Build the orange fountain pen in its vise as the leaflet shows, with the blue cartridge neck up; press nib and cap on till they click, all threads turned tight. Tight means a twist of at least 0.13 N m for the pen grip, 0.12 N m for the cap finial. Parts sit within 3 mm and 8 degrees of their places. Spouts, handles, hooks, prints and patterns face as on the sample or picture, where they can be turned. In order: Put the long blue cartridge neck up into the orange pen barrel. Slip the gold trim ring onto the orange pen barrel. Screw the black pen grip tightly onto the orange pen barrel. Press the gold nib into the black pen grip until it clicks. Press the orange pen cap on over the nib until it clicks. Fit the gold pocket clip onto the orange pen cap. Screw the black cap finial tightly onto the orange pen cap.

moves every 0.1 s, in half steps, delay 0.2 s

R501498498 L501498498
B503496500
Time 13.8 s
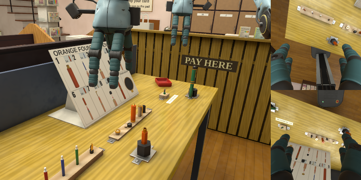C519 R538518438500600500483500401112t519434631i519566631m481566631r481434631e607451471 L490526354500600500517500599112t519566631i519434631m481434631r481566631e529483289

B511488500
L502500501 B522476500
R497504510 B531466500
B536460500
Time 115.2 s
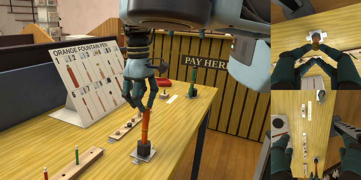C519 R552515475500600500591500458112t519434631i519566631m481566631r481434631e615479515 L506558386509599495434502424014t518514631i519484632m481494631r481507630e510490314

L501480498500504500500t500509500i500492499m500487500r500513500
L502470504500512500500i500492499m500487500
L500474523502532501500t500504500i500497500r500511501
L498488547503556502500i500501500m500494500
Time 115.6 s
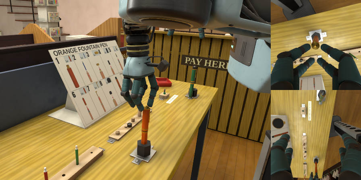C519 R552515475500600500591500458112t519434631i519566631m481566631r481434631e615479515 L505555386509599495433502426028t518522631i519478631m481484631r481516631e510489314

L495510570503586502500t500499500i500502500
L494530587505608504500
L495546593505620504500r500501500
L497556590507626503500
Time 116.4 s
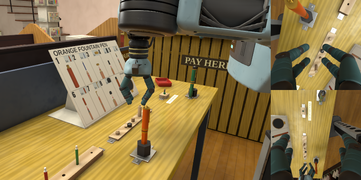C519 R552515476500600500591500458112t519434631i519566631m481566631r481434631e615479515 L503565411500600494405502530028t518522631i519478631m481479631r481522631e506496339

L497582549508628499500e506542551
L496584537507624498500
L498578522506604499500
L501566508504578498500
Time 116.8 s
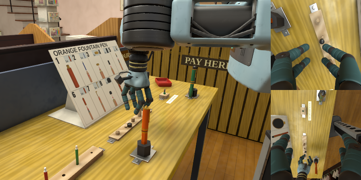C519 R552515476500600500591500458112t519434631i519566631m481566631r481434631e615479515 L503578420499600498448501586028t518522631i519478631m481479631r481522631e506503347

L502544501503546500500
L501522498503522500500
hold
hold
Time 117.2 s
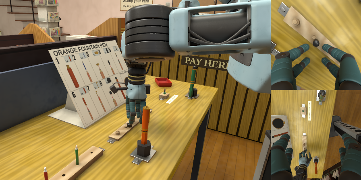C519 R552515476500600500591500458112t519434631i519566631m481566631r481434631e615479515 L503587422500600500481500598028t518522631i519478631m481479631r481522631e507507349

hold
L502508497
L502514497
L502520497
L501520498
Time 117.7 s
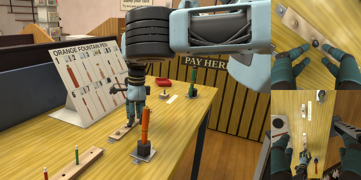C519 R552515476500600500591500458112t519434631i519566631m481566631r481434631e615479515 L503588422500600500481500598028t518522631i519478631m481479631r481522631e507508349

L501516498
L501512498
hold
hold
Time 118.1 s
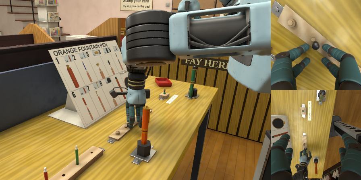C519 R552515476500600500591500458112t519434631i519566631m481566631r481434631e615479515 L503591422500600500481500598028t518522631i519478631m481479631r481522631e508510350

hold
Lt500495500i500505500m500504500r500495500
hold
Lt500494500m500504500r500495500
Lt500494500i500505500m500504500r500495500
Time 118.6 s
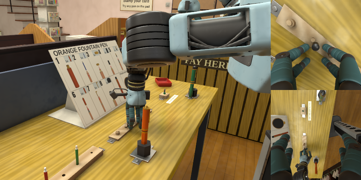C519 R552515476500600500591500458112t519434631i519566631m481566631r481434631e615479515 L503592422500600500481500598024t518520631i519480631m481480631r481520631e508510350

Lt500494500i500505500m500504500r500495500
Lt500494500i500505500m500504500r500495500
Lt500500499i500499500m500504501r500495500
Lt500500499i500500499m500504500r500495500
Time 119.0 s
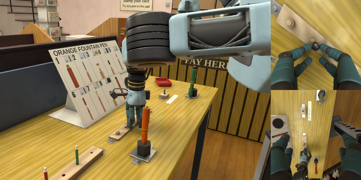C519 R552515476500600500591500458112t519434631i519566631m481566631r481434631e615479515 L503592422500600501481499598015t518515632i519484631m481485631r481514631e508510350

Lm500505500r500495500
Lm500505500r500495500
Lm500505500r500495500
Lm500505500r500496500
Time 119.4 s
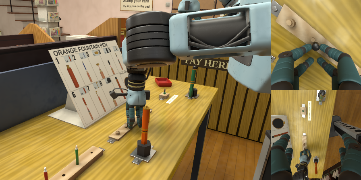C519 R552515476500600500591500458112t519434631i519566631m481566631r481434631e615479515 L503592422500600500481500598016t518515631i519483631m481489631r481509631e508510350

Li500501500m500501499r500498499
Lt500496499i500506498m500506497r500494497
Lt500494498i500508497m500508496r500492495
Li500508497r500492496
hold
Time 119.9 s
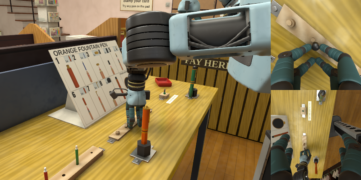C519 R552515476500600500591500458112t519434631i519566631m481566631r481434631e615479515 L503592422500600500481500598014t518515631i519484631m481492631r481505631e508510350

hold
L501480498500482500500
L502460497500460500500
L502434491500426500500
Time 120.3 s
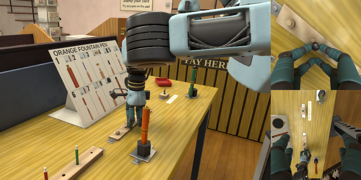C519 R552515476500600500591500458112t519434631i519566631m481566631r481434631e615479515 L503592422500600500481500598013t518514631i519484630m481493631r481505630e508510350

L502418481500398500500
L502412468500378500500
L503412458500370500500
L503414446500366500500
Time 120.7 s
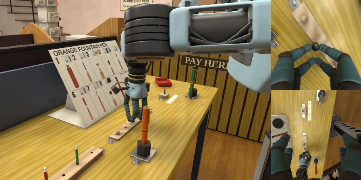C519 R552515476500600500591500458112t519434631i519566631m481566631r481434631e615479515 L503581420500600501442499581013t518514631i519484630m481493631r481505630e506504345

L502418437500364500500
L503422428498364499500e501454434
L503426423498364499500e506454425
L506430415500366497500e511456422
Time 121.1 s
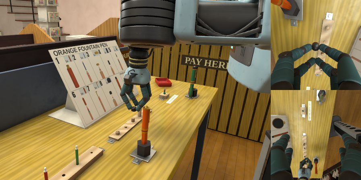C519 R552515476500600500591500458112t519434631i519566631m481566631r481434631e615479515 L503569413499600501404499528013t518514631i519484630m481493631r481505630e505499338

L507434408500366497500
L511440403498368499500
L512450402498374499500
L512472418498396499500
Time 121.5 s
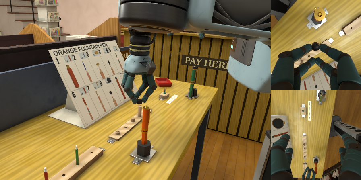C519 R552515476500600500591500458112t519434631i519566631m481566631r481434631e615479515 L503557400499600501411499454013t518514631i519484630m481493631r481505630e507491324

L510492436498422499500
L507504462498454499500
hold
hold
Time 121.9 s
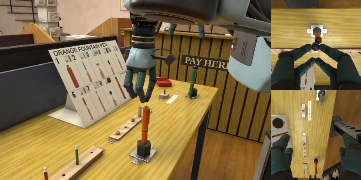C519 R552515475500600500591500458112t519434631i519566631m481566631r481434631e615479515 L505551386499600500459499409013t518514631i519484630m481493631r481505630e512488309

hold
hold
hold
L501502498
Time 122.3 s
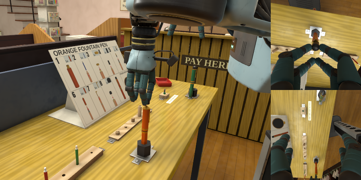C519 R552515475500600500591500458112t519434631i519566631m481566631r481434631e615479515 L505552384500600499464499407013t518514631i519484630m481493631r481505630e512488309

L501504498
L501506498
L501508498
L501508498
L502508497
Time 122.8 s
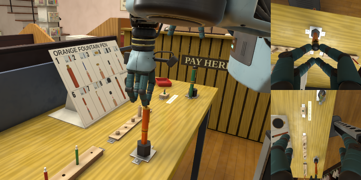C519 R552515475500600500591500458112t519434631i519566631m481566631r481434631e615479515 L505553385500600499464499407013t518514631i519484630m481493631r481505630e512489309

L502508497
L502508497
L501508498
L501504498
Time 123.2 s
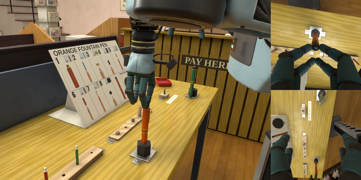C519 R552515475500600500591500458112t519434631i519566631m481566631r481434631e615479515 L505554384500600499464499407013t518514631i519484630m481493631r481505630e512489309

hold
hold
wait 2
L506500505500548500500t500493497i500511496m500511495r500489495
L511500512500598500500t500492497i500512496m500512494r500488494
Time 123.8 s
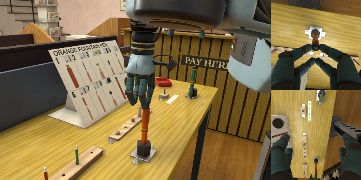C519 R552515475500600500591500458112t519434631i519566631m481566631r481434631e615479515 L505555385500600499464499407013t518514631i519484630m481493631r481505630e512490309

L516502515500636500500e493500518
L520500513502650501500
L524500512502654501500
L526500506502654501500
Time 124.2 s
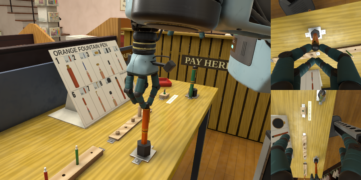C519 R552515475500600500591500458112t519434631i519566631m481566631r481434631e615479515 L506555386500600499429499429012t518513630i519485630m481493630r481505630e511490311

L527500498500654500500
L526502493500654500500e502502494
L526502487500656500500
L522500485500656500500
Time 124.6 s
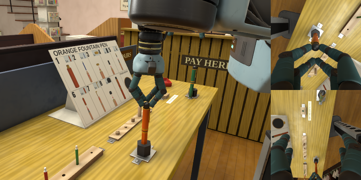C519 R552515476500600500591500458112t519434631i519566631m481566631r481434631e615479515 L510555388499600500402499520012t518513630i519485630m481493630r481505630e511491311

L519500479500656500500
L514500476500654500500
L508502473500654500500e511504470
L504502473500654500500e512502476
